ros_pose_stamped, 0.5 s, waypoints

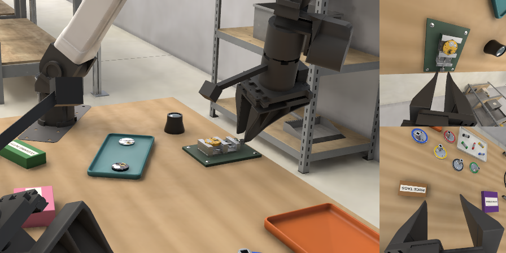R 313 -312 113, 58 18 -79, 76 -47 44, 75. L 400 247 33, -9 30 -95, -58 76 29, 21. Camera 450 -722 397, -13 93 -35, 99 16 4
right_pose: {position: {x: 0.3127, y: -0.3123, z: 0.1130}, orientation: {x: 0.800, y: 0.506, z: 0.310, w: 0.082}}
right_gripper: {position: 0.0750}
left_pose: {position: {x: 0.3996, y: 0.2472, z: 0.0329}, orientation: {x: -0.309, y: 0.938, z: 0.159, w: 0.004}}
left_gripper: {position: 0.0206}

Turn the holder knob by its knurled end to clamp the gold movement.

right_pose: {position: {x: 0.3127, y: -0.3123, z: 0.1131}, orientation: {x: 0.800, y: 0.506, z: 0.310, w: 0.082}}
left_pose: {position: {x: 0.3994, y: 0.2472, z: 0.0225}, orientation: {x: -0.302, y: 0.929, z: 0.214, w: -0.014}}
